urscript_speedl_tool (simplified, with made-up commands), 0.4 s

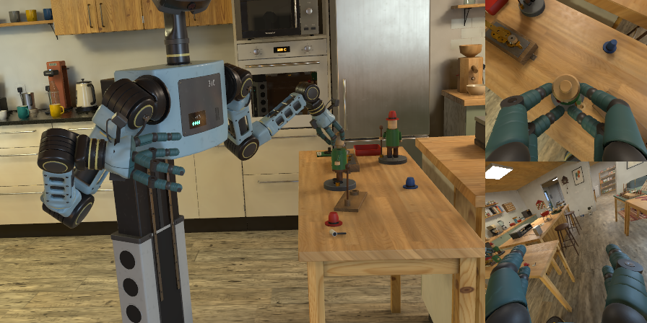R -148 241 1088, 96 19 18, 11 33 -94, 112, tips 19 -66 131, 19 66 131, -19 66 131, -19 -66 131. L 311 415 2062, 45 85 27, 47 4 -88, 32, tips 19 24 131, 19 -24 131, -19 -10 127, -19 10 127. Base. Camera 599, -1 22 97, 100 7 0

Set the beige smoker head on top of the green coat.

right: speedl(in_tool([0.000, 0.000, -0.001, 0.00, 0.00, 0.00]), a=5)
right: rq_move(0)
right: set_thumb([0.000, 0.000, 0.000])
right: set_index([0.000, 0.000, 0.000])
right: set_middle([0.000, 0.000, 0.000])
right: set_ring([0.000, 0.000, 0.000])
left: speedl(in_tool([-0.018, 0.001, 0.025, 0.00, 0.00, 0.00]), a=5)
left: rq_move(215)
left: set_thumb([0.000, 0.000, 0.000])
left: set_index([0.000, 0.000, 0.000])
left: set_middle([0.000, 0.000, 0.000])
left: set_ring([0.000, 0.000, 0.000])
set_base([0.000, 0.000, 0.000])
